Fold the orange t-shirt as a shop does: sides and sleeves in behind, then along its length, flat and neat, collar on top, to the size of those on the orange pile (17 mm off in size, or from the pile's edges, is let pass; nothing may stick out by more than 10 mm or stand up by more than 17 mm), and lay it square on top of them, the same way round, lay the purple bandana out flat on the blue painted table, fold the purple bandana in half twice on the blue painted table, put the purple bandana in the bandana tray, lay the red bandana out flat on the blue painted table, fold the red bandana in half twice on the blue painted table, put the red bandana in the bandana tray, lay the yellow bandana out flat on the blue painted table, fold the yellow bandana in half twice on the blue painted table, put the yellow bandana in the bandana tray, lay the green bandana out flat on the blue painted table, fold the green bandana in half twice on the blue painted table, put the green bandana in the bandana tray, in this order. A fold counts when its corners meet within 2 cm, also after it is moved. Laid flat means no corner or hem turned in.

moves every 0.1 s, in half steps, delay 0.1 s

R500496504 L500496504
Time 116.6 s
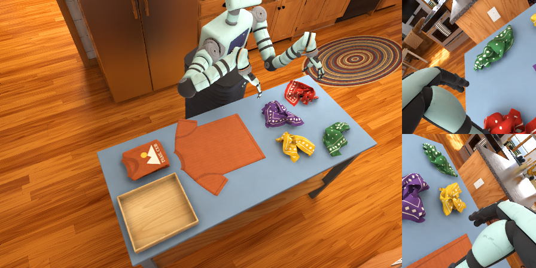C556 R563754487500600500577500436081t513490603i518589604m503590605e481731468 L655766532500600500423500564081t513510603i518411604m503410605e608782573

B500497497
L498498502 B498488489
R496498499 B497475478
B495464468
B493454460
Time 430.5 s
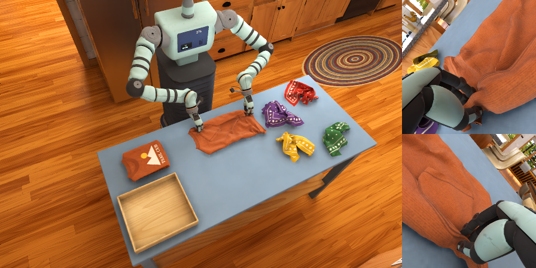C556 R497816469502600497544496410001t512533603i519546605m503548604e418744477 L569816502501600496456504590003t515467603i521452605m504451604e598767587

L500502502i497517493m500508497
Lt502477489i498517492
Li501518492
hold
hold
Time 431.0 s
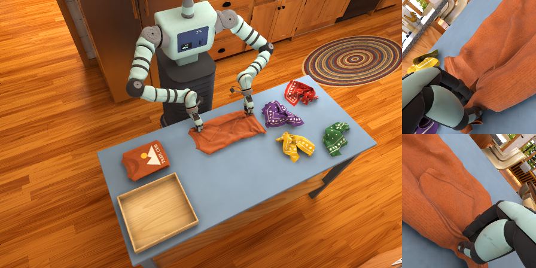C556 R497816469502600497544496410001t511533603i516547604m502547604e418744477 L569816502502600496456504590003t515468603i519452605m504452604e598767587

hold
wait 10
R498498498 L500498498
R499492494498500500500 L501492496498500498500
R502482488496500499500 L503480492t501476489
R506470483494500497500 L506470487496500497500
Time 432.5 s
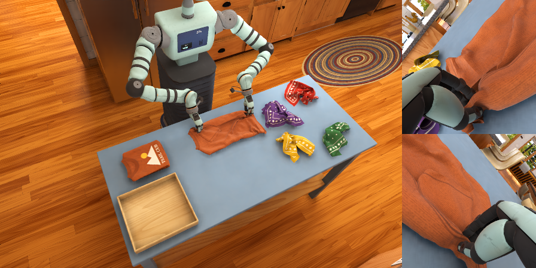C556 R497815468502600496544496410001t511533603i515547604m502547604e418743477 L569815501502600496456505590003t515468603i520453605m504452604e598767587

R508460481492500497500 L508462483494500497500m500508496
R507456477492500497500 L510456483492500497500
R507454475491500495500 L512454480491500495500t501476488i496518492
R509454475491500495500 L509454479491500495500
R509452473492498497500e501470496 L509452477491498495500
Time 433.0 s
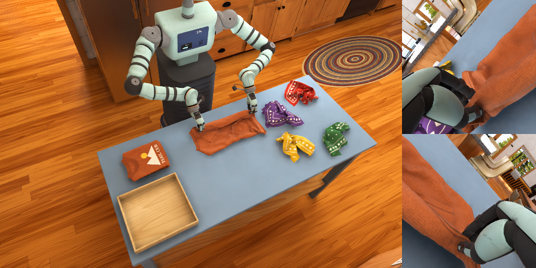C556 R499804461505599489543487411001t511533603i515547604m502547604e417739476 L572804495506599489457512589002t515467603i519452605m504452604e600764585

R506448471492500497500 L509448475494500497500
R508440469493500495500 L511442472494500497500i498519491
R508434467491500495500 L510434470491500495500t502476488
R508428465489500495500 L508430467489500495500e504470471
R507428463492500497500 L510426465489500495500
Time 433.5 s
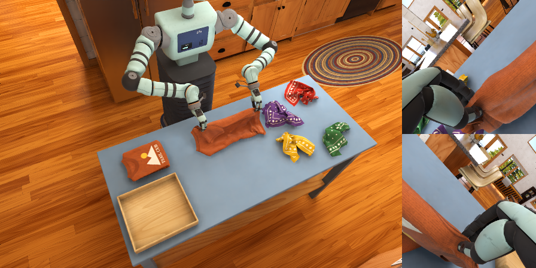C556 R502788452509598481543479412001t511534603i515547605m502547604e416730476 L575788487509598482457520588002t514467603i518452606m504452604e600758580

R509426459491500495500 L509424463491500495500
R509424461491500495500e504462501 L509426463491500495500
R509428461491500495500 L507428463491500495500
R507430463491500495500 L509430463491500495500
R505438463492500497500 L508438465492500497500
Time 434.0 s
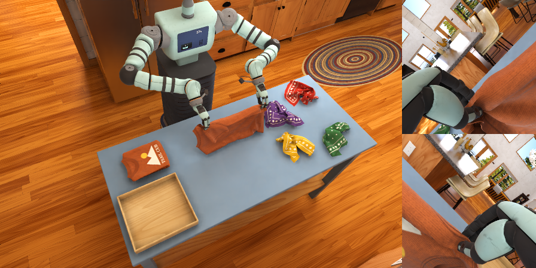C556 R505769440513596473542470414001t511534603i515547605m502547604e415720476 L578769475514596474458529586002t514467603i518452606m504452604e600749571

R508442465492500497500 L508442467492500497500
R508446465491500495500 L508448467492500497500
R508450467491500495500 L508450467491500495500
R508452465492500497500 L508450467491500495500
R508452465494500497500 L508452465492500497500
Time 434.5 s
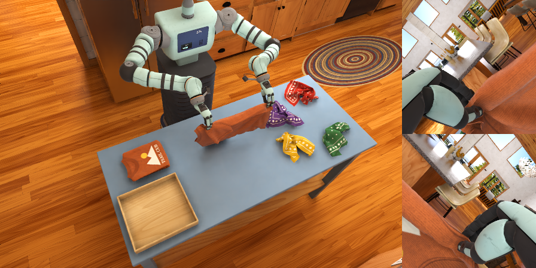C556 R507754429516593467541463417001t511534603i515547605m502547605e416716476 L581754465517593467459537584002t514467603i518452606m504452604e598743564

R507452463494500497500 L508452465494500497500
R507452463492500497500e516484500 L507452463494500497500
R507454463491500495500 L509454463492500497500
R507456463493500495500 L508456465491500495500
R506456467494500497500m502491496 L508456467491500495500
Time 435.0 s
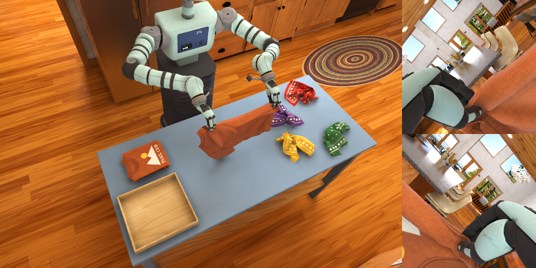C556 R510742418519590461540457419001t511534603i515547605m502547605e420712476 L584742454519590461460543581002t514467603i518452606m504452604e594738556

R504460469494500497500 L506460469494500497500
R504464471494500497500 L507464473494500497500
R505468475494502499500i501483492 L505468475494500497500
R505472479494502499500 L503474479
R504478483496500499500t504523489 L504478485496500499500
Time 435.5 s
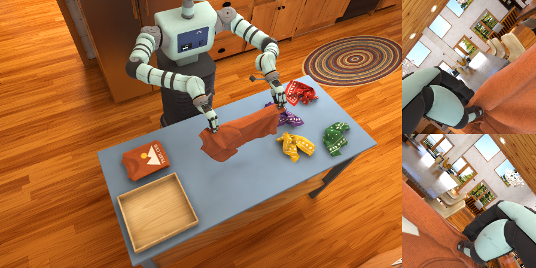C556 R512733409521588457539452421001t512534603i517547605m504547605e424710476 L586733445522588457462548579002t514467603i518452606m504452604e589732549

R503484490 L503482490
R500488496498500498500 L501488496
R498492500
L498496502
Rm499490495
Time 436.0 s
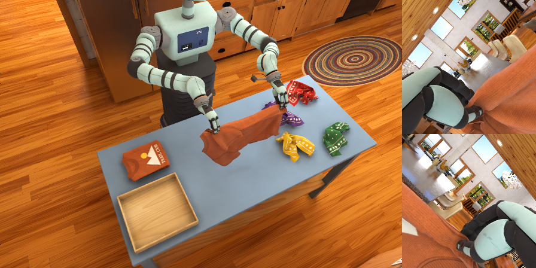C556 R512730406522587455538450422000t513534603i518547605m505548605e426709476 L586730442522587456462549578002t514467603i518452606m504452604e587730547

hold
hold
hold
L499496504
R499496506 L499496506
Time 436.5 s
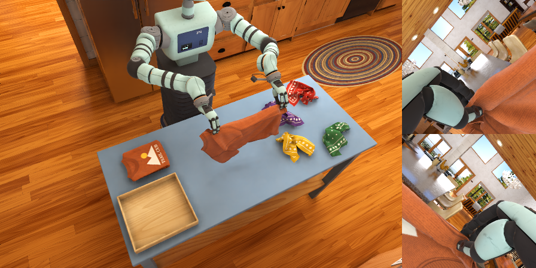C556 R512730406522587455538450422000t513534603i519547605m502547605e426710476 L586730442522587456462549578002t514467603i518452606m504452604e587730547

hold
hold
hold
hold
hold
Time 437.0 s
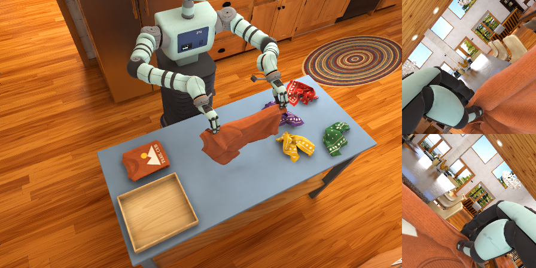C556 R512730406522587455538450422000t513534603i519547605m502547605e426709476 L586730442522587456462549578002t514467603i518452606m504452604e587730547

hold
hold
hold
hold
R497498494498500498500 L500498496498500498500
R496498484496500499500 L499498488494500497500
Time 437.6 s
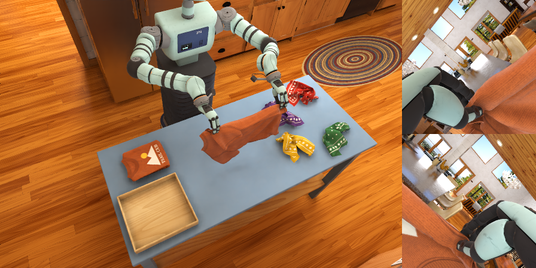C556 R512730406522586455538450422000t513534603i519547605m502547605e426709476 L586730442522587456462550578002t514467603i518452606m504452604e587730547

R495500474492500497500 L497500476491500495500e486496488
R494502467489500495500 L498504468489500495500
R493506463489500493500 L498504466487500496500
R494508465489500493500 L498504468487500494500
R495506472489500495500i498482492 L499506476489500495500
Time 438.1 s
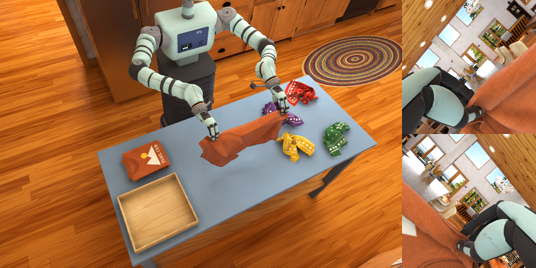C556 R511731397526582448536442427000t513534603i519547605m502547605e427713475 L586731433525581448464558573002t514467603i518452606m504452604e584730544

R496506484 L498508486494500497500
R496508499496500499500 L498510500
R495514509t504524488 L497514510
R492520517 L494520517
R491524521e486510500 L491524521
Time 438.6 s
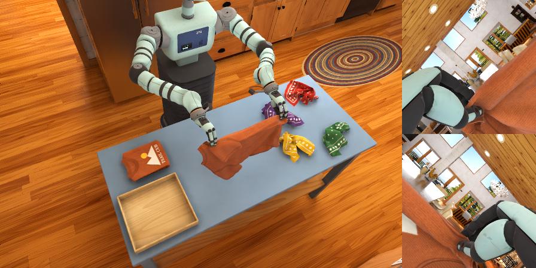C556 R510735394527579445535438429000t512534603i517547605m502547605e427717475 L585735431527579445466562571002t514467603i518452606m504452604e582733542

R489530524 L491528525
R489530526 L491530525
R487528526 L487530528
R485530528502500500500 L486530530
R484530532504500501500 L486530532502500502500
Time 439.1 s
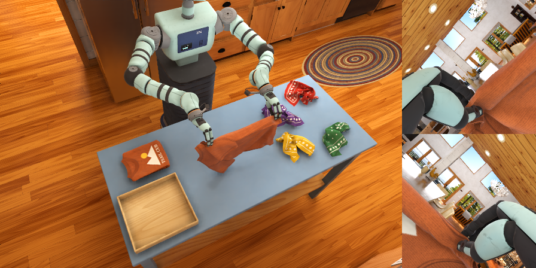C556 R507744400527579445535438429000t512534603i517547605m502547605e421721475 L582744437527579445466562571002t514467603i518452606m504452604e585740547

R482530534504500503500 L486532534504500503500e510518517
R482532536504500503500 L484532536504500503500
R483534538504500501500 L483532538506500501500
R483534538506500501500 L483534538506500501500
R482532536506500503500 L484534536504500503500
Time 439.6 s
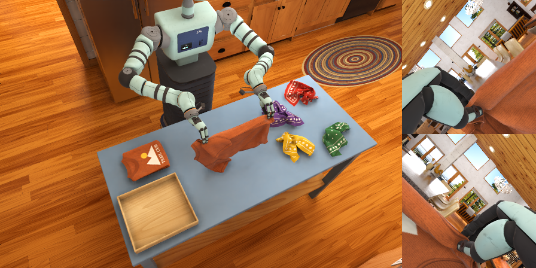C556 R502754410526581448536442427000t512534603i517547605m502547605e413725476 L578754446526581448465558573002t514467603i518452606m504452604e589747553

R482532534504500503500e482506504 L484534536504500503500
R482532534504500503500 L482532536506500503500
R484534536506500503500 L482532536506500503500
R484534536506500503500 L484534536506500503500e504518518
R482534536506500503500 L484534536506500501500e504516518
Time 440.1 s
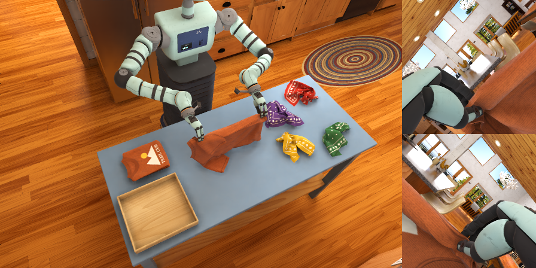C556 R498764419523585452537447424000t512534603i517547605m502547605e407728478 L573764456523585452463553576002t514467603i518452606m504452604e590755558

R482532534506500503500 L484534536506498501500e502520516
R484534534506500503500 L484536536506498503500
R484534534506500503500 L484534534506500503500
R482534534506500503500 L484534534506500503500
R482534534506500503500 L484534534506500503500
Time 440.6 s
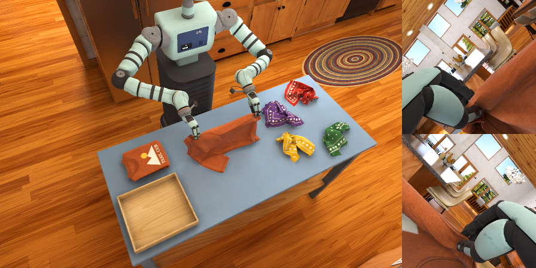C556 R493775428521588457539453421000t512534603i517547605m502547605e403731479 L569775465522588457461548579002t514467603i518452606m504452604e591761564

R484534534507500505500 L484532534506500503500
R484532534507500505500e494506503 L486532532507500505500
R484534534509500505500e494504503 L486534532509500505500
R484534534511500505500 L486536532511500505500
R484534532511500505500 L486536532511500505500e499510512
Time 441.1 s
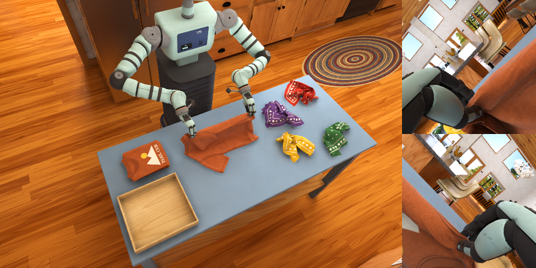C556 R488785438518592464540460418000t512534603i517547605m502546605e399734481 L564785474518591464460541582002t514467603i518452606m504452604e591767569

R484534534511500505500m502491496 L486536532511500505500
R484534534511500505500 L486534530511500505500m500508496
R484534532511500507500 L486534530511500507500
R486532530511500507500 L487534528513500506500
R488532530511500507500 L489530526513500504500
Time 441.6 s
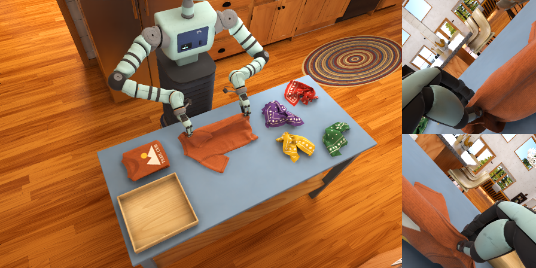C556 R484796447513596473542470414000t512534603i517547605m504546605e397737482 L560796483513595473458530586002t514467603i518452606m503453604e590771573

R487530528511500505500 L489528526511500505500
R487526526511500505500 L491526523509500505500
R489524524511500505500m500491495 L491526523511500505500t502475488i498519491
R491524521511500505500e504500498 L491524521511500505500e500502504
R490524519511500507500 L490524519511500507500m501508497
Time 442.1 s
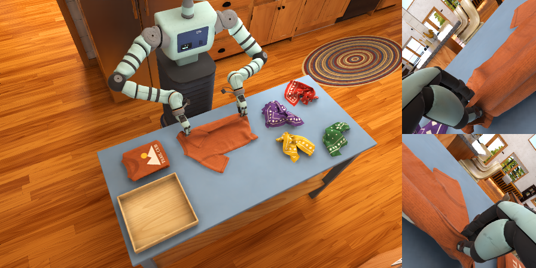C556 R480804454508598483543481412000t512534603i517546605m504546605e396740483 L557805489509598483457519588002t514467604i518453605m503453604e589775576

R490524519511500507500 L492524519511500507500
R490524519511500505500 L492524519511500505500i498519491
R490520517511500505500 L492520519511500505500m500509496
R492516515509500505500 L492516517509500505500i498519491
R494514513506500503500 L494514515506500503500t502474487
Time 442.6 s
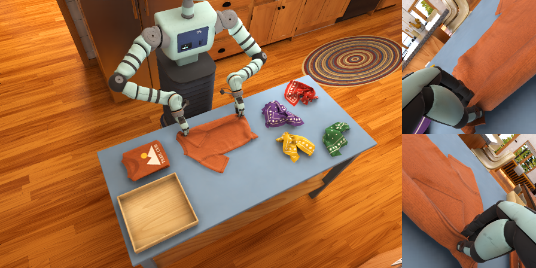C556 R478812459503600493544493411000t512534603i517546605m503546605e397740483 L554812494503600493456508590002t514468604i517453605m504454605e588776578

R497510510504500503500 L497510510504500501500
R499504508 L499506506504500501500
R499500504502500502500 L499502504
hold
R498496502500500500500
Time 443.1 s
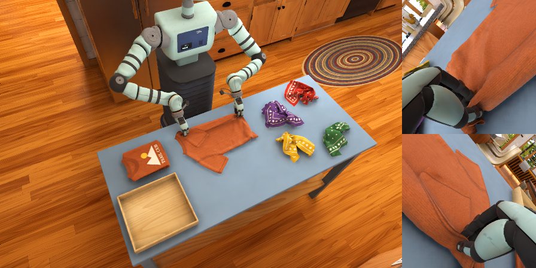C556 R477814460501600497544497410000t512534603i517546605m503546605e397741483 L554814496502600497456504590002t514468604i518453605m504454605e588777578

hold
R500498502
R500500502 L500500502i498519491
R500502502 L500502502
R500502502 L500504502
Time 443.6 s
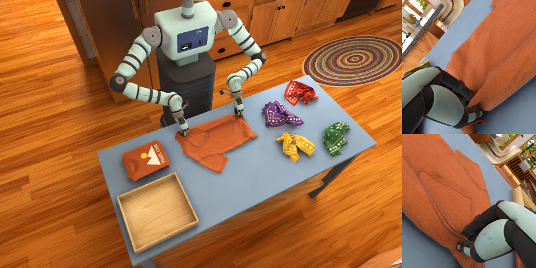C556 R477814460501600497544497410000t512534603i517546605m503546605e397741483 L554814496502600497456504590002t515468604i519453605m504454605e587777578

R498502502 L500504502
hold
R500500500
hold
hold
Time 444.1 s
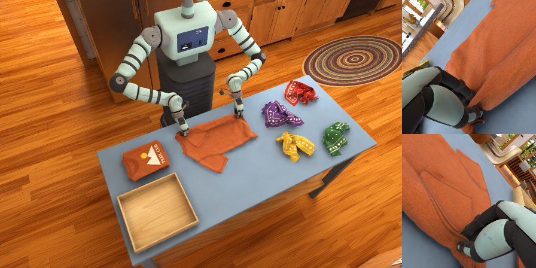C556 R477815460501600497544497410000t512534603i517546605m503546605e397742483 L554815496502600497456504590002t515468604i519454605m504454605e587777579

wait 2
R498500502 L500498502
hold
Rt504524488m501491496 L498500502
Rt503518492i500487494m501495497 L499500504t500480491i497513494m500505497
R499500504t501504498i501497498m500501499 L499500506t499494497i498503498m499499499
R497500506t500494501i501505500m500505500 L497502506t498504500i499496499m499495500
R497498506t500495501i500504500 L497500506t498503501i500497500m500496501
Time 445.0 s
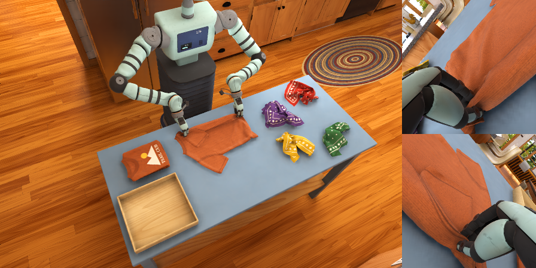C556 R477815461501600497544497410001t513533603i518547605m504547604e397742483 L553815496502600497456504590003t514469604i517452605m504453604e587778579

R497498506t500490501i500508500m500507501 L499500506t498508501i500493500m500493501
R499498506i500505500m500504501 L499498506
R499498506t500490500i500508500m500505500 L497498506t499509499i500492500m500492500
R499498506i500504500 L499498506t500502500m500495501
R499496506t500491500i500504500m500505500 L499498506t500503500i500492500m500492500
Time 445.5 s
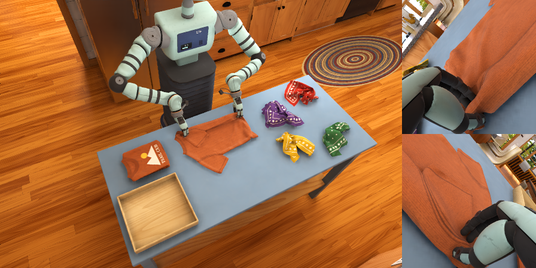C556 R476815462501600497544497410020t513522604i518556605m504554605e397742483 L553815497502600497456504590021t512478604i518444605m503444605e587778580

R497496506t500493500 L499498506t501502500i500493500m500493500
R497498506i500503500m500505500 L497498506t500504500i500492500m500492500
R499498506t500500501 Lm500494500
R500498504t500502500 L499498504t500502500i500497500
R500500502t500503500 Li500500501m500499500
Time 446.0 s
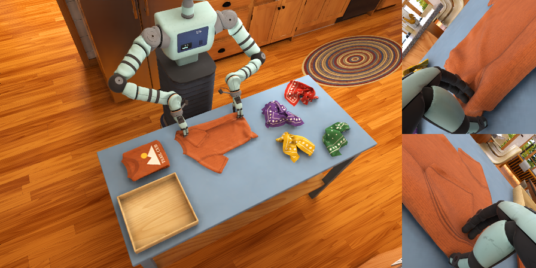C556 R476815463501600497544497410032t513515604i518560605m504560605e396742484 L552815498502600497456504590034t512482604i518435605m503435605e587778580

R500502502t500504499i500499500m500499500 Lm500501500
Rt500508499i500496500m500498500 L500500502i500503500m500502500
R500500502m500498500 Li500503500m500503501
Rm500498500 Li500504500
Ri500497500m500498500 Lm500503501
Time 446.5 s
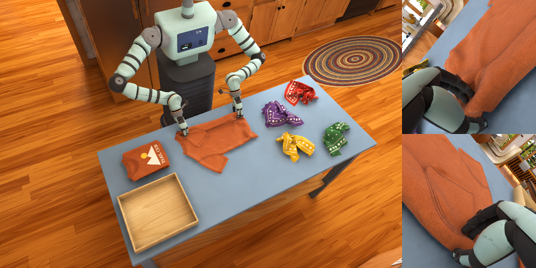C556 R476816463501600497544497410023t513523604i518558605m504559605e396743484 L552815499502600497456504590033t512482604i518436605m503436605e587778580

Rt500500501i500498500 Li500503500m500503500
Li500503500
Rt500499501
Rt500499500m500499501 Li500502499
Lm500501500
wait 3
R498494502 L500492502
R498484502 L500484502
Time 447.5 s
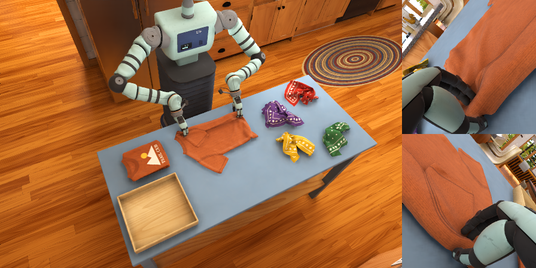C556 R476816463501600497544496410021t513523604i518557605m504556605e396743484 L552815499502600497456504590029t512482604i518440605m504440605e587778580

R500472502t500499500 L500472500
R500462502 L500460502i500499501m500499500
R500454502t500496500i500505500m500504500 L498454502
R500452504t500496500 L498452502
R500454502i500504500 L500454502
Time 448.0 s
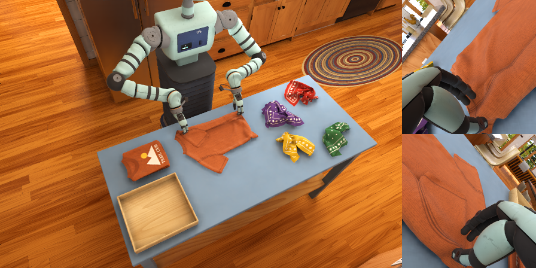C556 R476808463501600497544497410023t513521604i518557605m504557605e395738483 L552808499502600497456504590030t512482604i518440605m504439606e588777579

R500458500 L500460502
R500468502 L500468502
R500478502 L500478502
L500488502
L500494502
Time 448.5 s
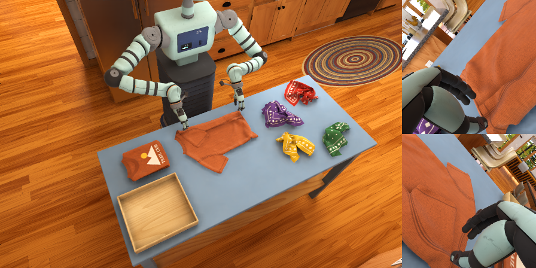C556 R476799463501600497544497410029t512518604i518561605m504560606e393733483 L552799499502600497456504590030t512482604i518439606m504439606e589775576

R500496502
hold
hold
hold
L496498502496500499500
L495500505492500497500
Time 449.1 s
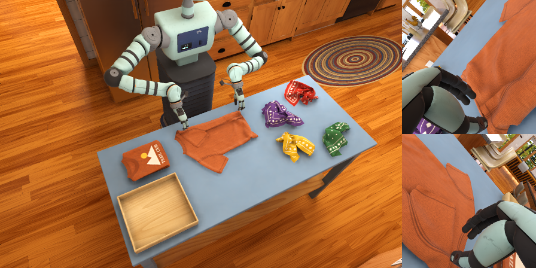C556 R476799463501600497544497410029t512518604i518561605m504560606e393732483 L552798499502600497456504590030t512482604i518439606m504439606e589774576

L491502507487500494500
L487504510483500490500e500508514
L483508512476500489500
L481510512472500487500
L480510515470500486500
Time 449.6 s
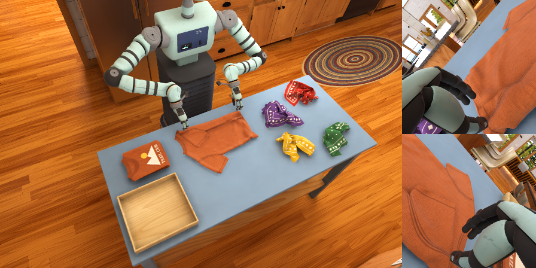C556 R476799463501600497544497410029t512518604i518561605m504560606e393732483 L550800500509598482457520588030t512482604i518439606m504439606e588777580

L478510515468500484500
L478512515466500484500e492516519
L478512515466500484500e492514515
L479512513466500484500e488516514
L481510512468500484500e485516510
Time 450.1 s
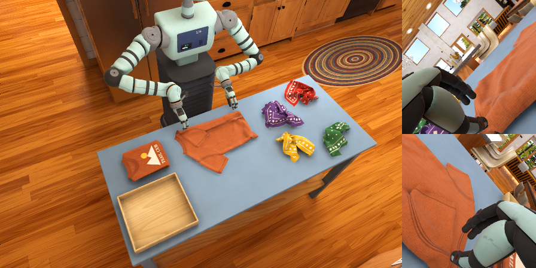C556 R476799463501600497544497410029t512518604i518561605m504560606e393732483 L544803502523586454462551577030t512482604i518439606m504439606e585783586

L481508512472500485500e487514508
L483508510474500487500
L487506508479500491500
L491504507485500494500
L497502504491500495500
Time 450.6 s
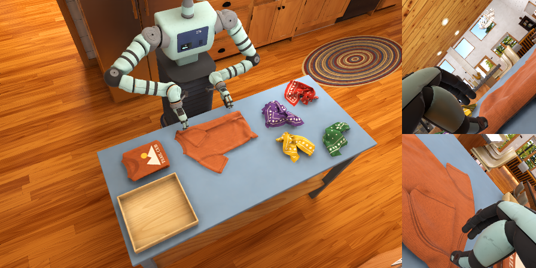C556 R476799463501600497544497410029t512518604i518561605m504560606e393732483 L540805504532568434470574561030t512482604i518439606m504439606e581787588

L498500502
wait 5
L502498502
hold
hold
hold
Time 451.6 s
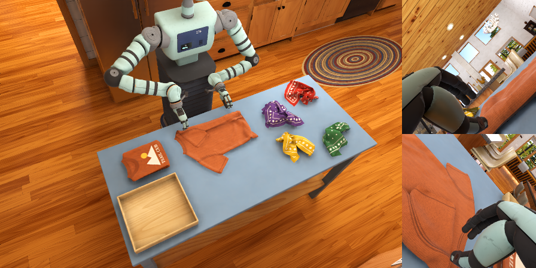C556 R476799463501600497544497410029t512518604i518561605m504560606e393732483 L539806504534564431471577558030t512482604i518439606m504439606e580788589

R505498505t500497500i500503500m500504499 L502496500502500502500t500503500i500497500m500497500
R513500506 L504494498506500503500
R523502509m500503500 L505494493513500506500
R532502512502500500500 L509494489519500510500
R538504513e540510483 L512492484524500513500e512486484
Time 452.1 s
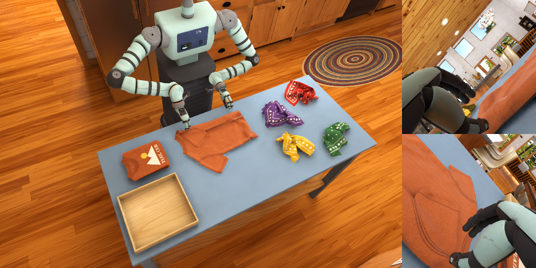C556 R479799464501600497544497410035t512516604i518563605m504564605e396734482 L540806503531571436469571563035t512484604i518437606m503436606e581787588

R542506515502500502500 L512490482526500513500e512484480
R544508517 L512492482530500514500e507486479
R546508516 L512492482530500516500
R542510517 L512490482530502514500
R536510516502500500500 L512492482530502514500
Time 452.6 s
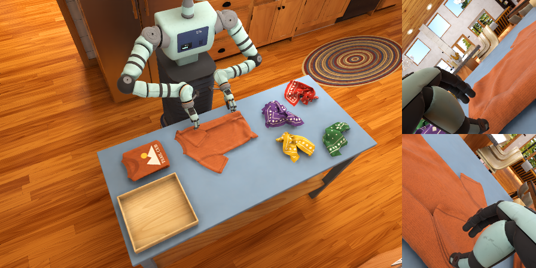C556 R492802468500600499544499410035t512516604i518564605m504564605e408738478 L543805498520589458461546579036t512485604i518436606m503436606e583784583

R530510512 L510492483528500513500
R521512509 L506494485524500511500e501488474
R513514508 L505500489522500511500e501488476
R509516507500500500500 L505508489520500512500e500490480
R507520505 L507516489519500510500
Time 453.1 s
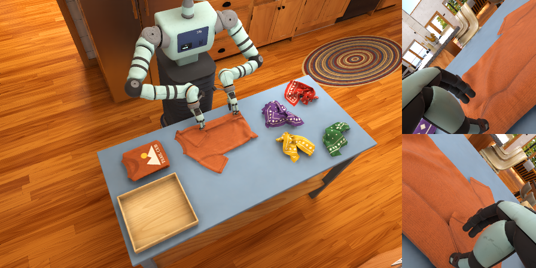C556 R498807470500600500544500410035t512516604i518564605m504564605e416743477 L545805494509598481457521588036t512485604i518436606m503436606e583781577

R505522505 L507522489519500510500
R505520505 L505526491517500508500
R504518503 L503524494515500506500
R502514504 L503518496511500505500
R500508504 L502512498506500503500
